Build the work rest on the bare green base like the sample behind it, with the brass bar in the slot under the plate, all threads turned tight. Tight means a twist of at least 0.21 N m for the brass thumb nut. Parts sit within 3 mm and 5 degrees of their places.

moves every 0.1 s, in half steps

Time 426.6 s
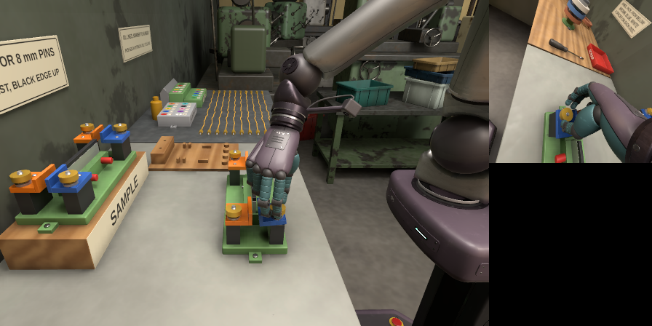C526 R518578360499600501464501407032t515524624i524570625m507570625r490540566l479539559e594471368

R501500504498350500500
R503502507498348498500e381550461
R503502505498346498500
R503504505501346496500
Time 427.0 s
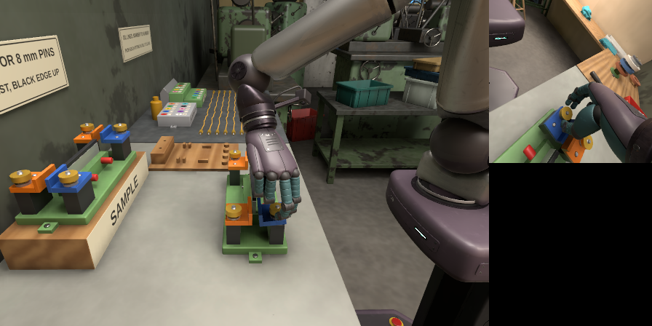C526 R518578360499600500546501411032t515524624i524570625m507570625r490540566l479539559e575478362

R501504504501364496500e440540470
R501502504500408498500
hold
R502498502
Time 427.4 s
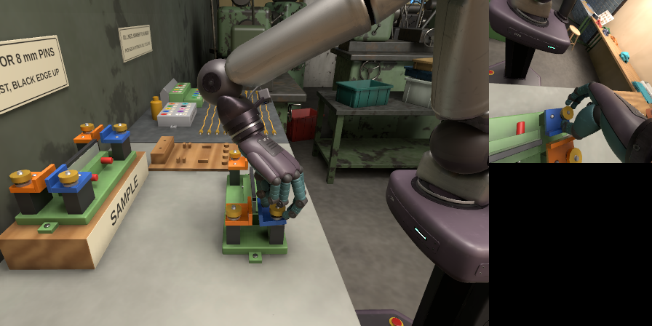C526 R518579360500600500583500444032t515524624i524570625m507570625r490540566l479539559e568483358

hold
hold
Rt500502500i500497500m500496500
Rt500504500i500495500m500495500
Rm500494500
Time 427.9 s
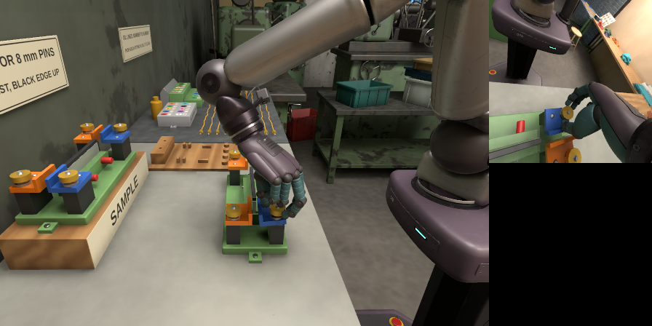C526 R518579360500600500584500445027t515525624i524568625m507567626r490540566l479539559e567483358

Rt500503501i500495500m500494500
Rt500500501i499500500m500499500
Rt500503499i499498499m500498498
Rt501509498i499496499m499496498r500500498l500501498
Rt501512496i500493498m499493497r500500497l501500497
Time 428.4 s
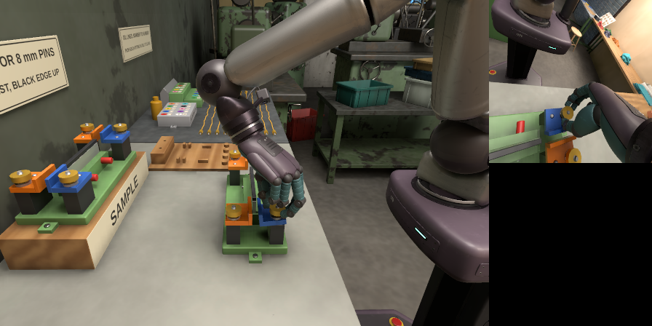C526 R518579360500600500584500445023t515528624i523566625m506565625r490540565l479539558e567483358

R502498502500502500500t501511497
R502498502500538500500t501511497i499492498m500493498r500500497l501500498
R504498503500584500500t501511497r500500497l500500498
R504498503500622502500l500500498e545470521
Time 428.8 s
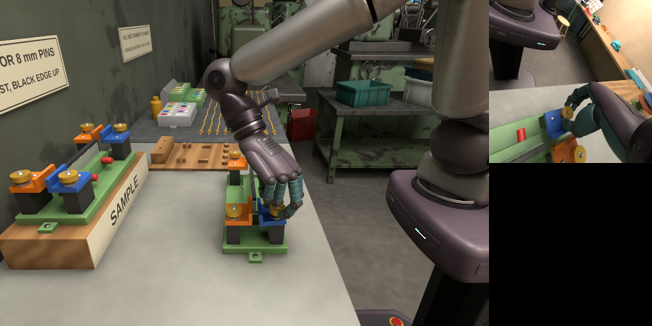C526 R518579360500600501567500426022t514528624i524565625m506564625r491540561l479539555e568482359

R504498503500642502500r500500497l500500498
R502498502498650500500
R502498502498654500500t503512497i499494499r500501497l500501498e604454531
R502498502498654502500
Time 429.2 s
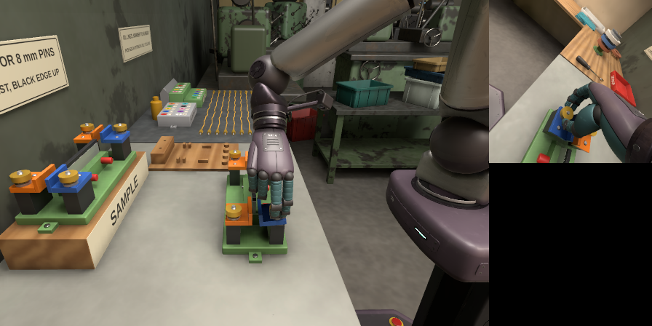C526 R518579360500600501491501400022t515527624i524565625m506564625r491540558l479540553e581475363

R504498501498652502500
R504498501498636502500t501513497r499501499l500501499
R504498501498612502500
R504500501500594500500
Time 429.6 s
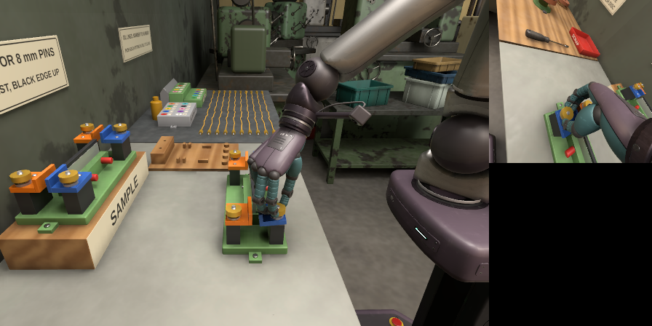C526 R518579360501600500426500432022t514527624i524564626m506564625r490541557l478541552e600469372

R504500501500582500500t503513497r500501499l500501499
R502500500500566502500
R502500498502550502500
R502500498502538502500
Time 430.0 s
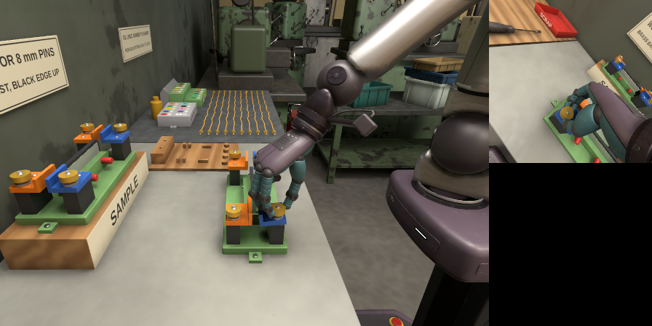C526 R519579360501600500407501464021t514528624i524565626m506564625r490542556l478542551e608469379

R502498498502534500500
R502500498500532500500
R500500498500530500500
R500500498500530500500
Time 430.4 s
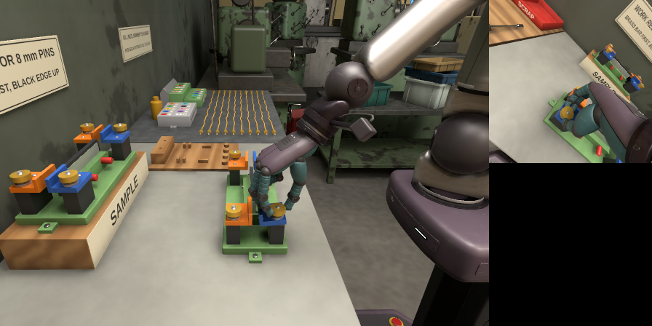C526 R519579360501600499402500482022t514528624i524565626m506564625r490542556l478542551e610468381

R500500498502530500500
R500500498502530500500
R500500498502534500500
R500500498502546500500
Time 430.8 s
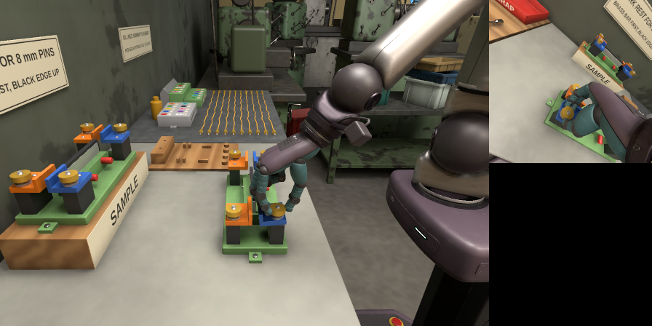C526 R519579360501600499400501500022t513528624i524565626m506565626r490542556l478542551e610468381

R500498498502556500500
R500498498504564501500
R498498498504568501500t505512497i499493498r500501499
R498498500504588501500e478506420
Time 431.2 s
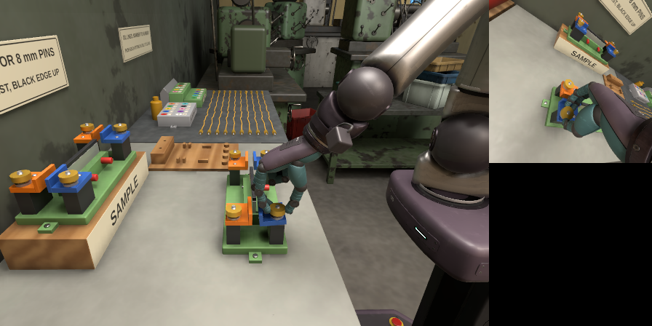C526 R519579360501600499406501535022t514528624i524565626m506565626r490542556l478542551e608469377

R498498500502614500500
R498498498504636501500
R498498498504648501500
R498498498502652500500
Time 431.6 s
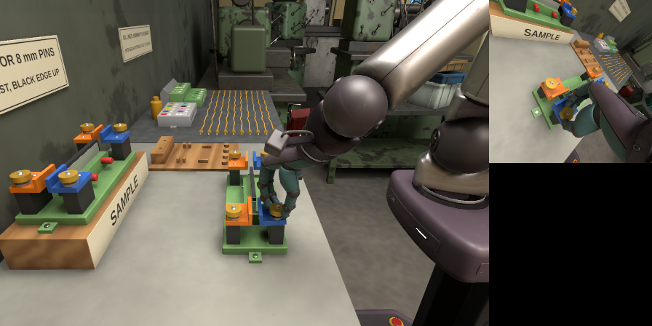C526 R519579360500600499454500589022t515527624i524565625m506564625r490543556l478542551e603472358

R498500498502652500500
R498500498500652498500
R498500500500654498500
R498500500500654498500
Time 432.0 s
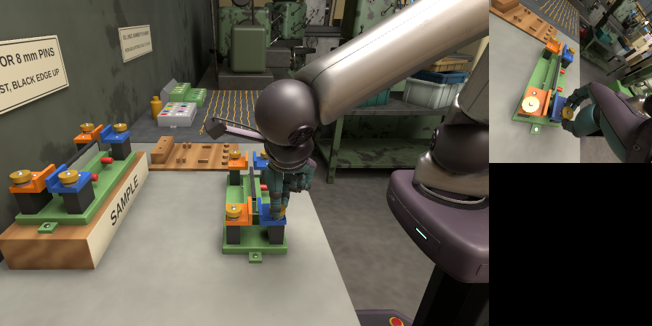C526 R519579360499600500537501593022t515528624i524565625m506564625r490543556l478542551e590482339

R498500500500650498500
R496498499499614496500
R496498501499568496500
R498498502
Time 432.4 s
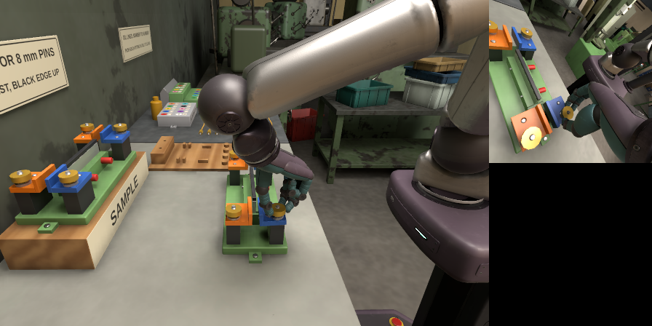C526 R518579360500600500583500556022t515528624i524565626m506564625r490543556l478542551e577490334

hold
hold
hold
R500496502t502507499i499495499m500496499
R500494502500490500500t500501500i500499500m500499500
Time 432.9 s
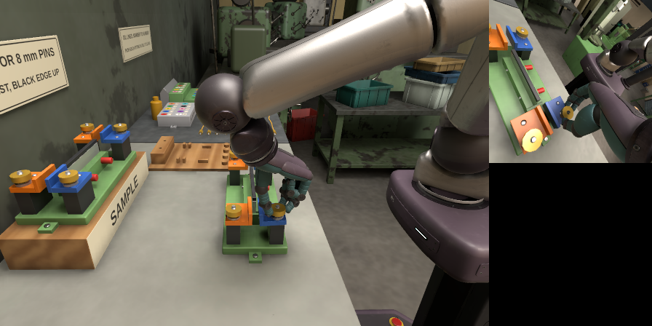C526 R518579360500600500584500554022t515528624i524566626m506565626r490543556l478542551e576490334

R500494502500452500500t500498500i500502500m500502500
R500494502500406500500t500496500i500504500m500504500
R500494502500370500500t500496500i500504500m500504500
R502496500500354500500
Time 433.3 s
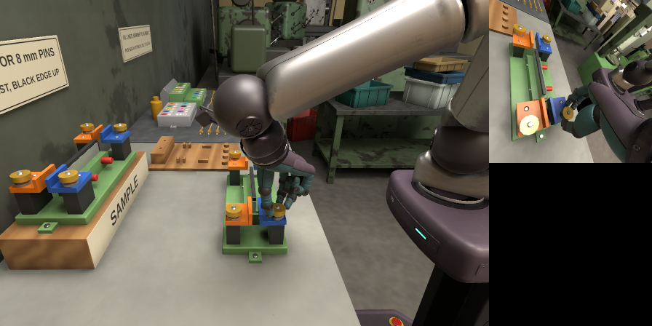C526 R518578360500600500557501582029t515525624i524570626m506569626r490543556l478542551e583486336

R502496500502348500500m500502500r500500501
R502498498502346500500m500501499r500499502l500499501
R502498498502344500500i500500499r500498506l501498505
R504498499502344500500r500499504l500498504
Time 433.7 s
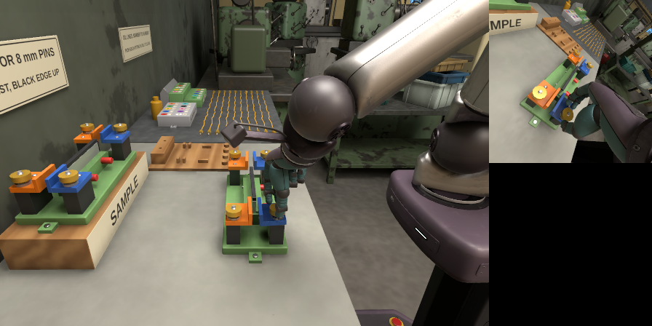C526 R518578360500600499477501597032t515524624i524571626m506570625r490542558l478541552e598475349

R504500499502344500500r500499506l501498506
R504500499502348500500r500499504
R507500497502370500500r500499505l501500504
R505500497502396502500r500500502l500500502
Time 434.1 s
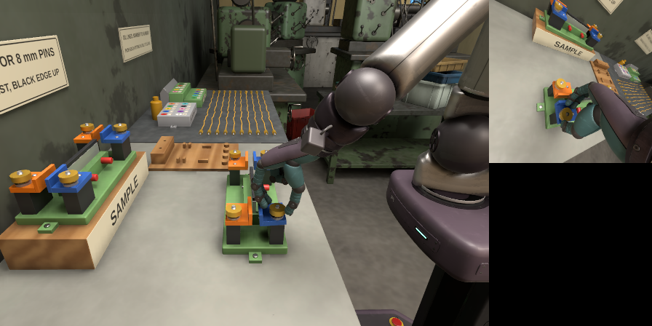C526 R518578360501600500413501549031t515524624i523570625m506570625r490540564l479539558e607469372

R504500499500416502500i500501501r500500501
R502500500500424500500
R502500502500436500500
R499498504500450502500
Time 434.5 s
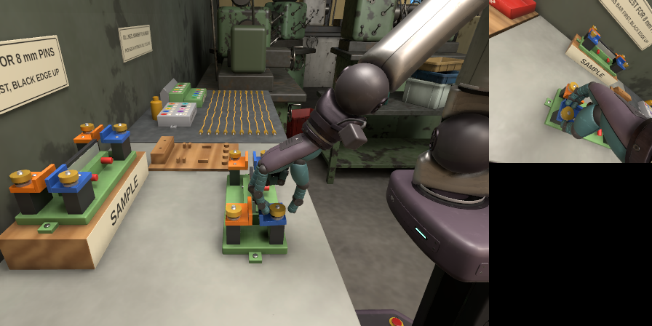C526 R519578360501600500401501510032t515524624i524570626m506570625r490540565l479539559e610468381

R499498504500460502500
R499498504500464502500r500500501
R501498504500466500500
R502498502500466500500
